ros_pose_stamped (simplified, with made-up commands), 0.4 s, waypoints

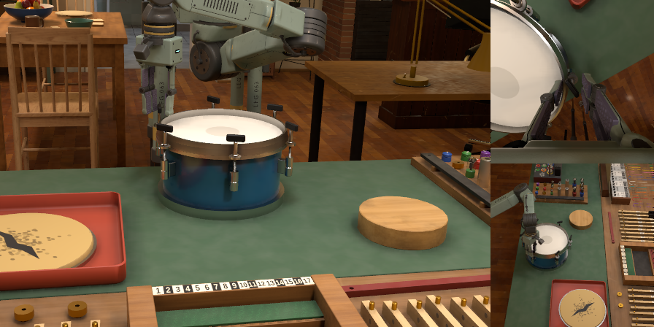R 612 -188 181, 0 0 -100, -56 -83 0, 33. Base. Camera 2031 -313 554, -92 21 -33, 20 98 4
pose: {position: {x: 0.6118, y: -0.1879, z: 0.1809}, orientation: {x: -0.956, y: 0.294, z: 0.001, w: 0.001}}
gripper: {position: 0.0334}
base: {forward: 0.0000, left: 0.0000, turn_left: 0.000}

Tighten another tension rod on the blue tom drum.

pose: {position: {x: 0.6112, y: -0.1847, z: 0.2052}, orientation: {x: -0.955, y: 0.296, z: 0.001, w: 0.001}}
gripper: {position: 0.0264}
base: {forward: -0.0006, left: -0.0002, turn_left: 0.000}
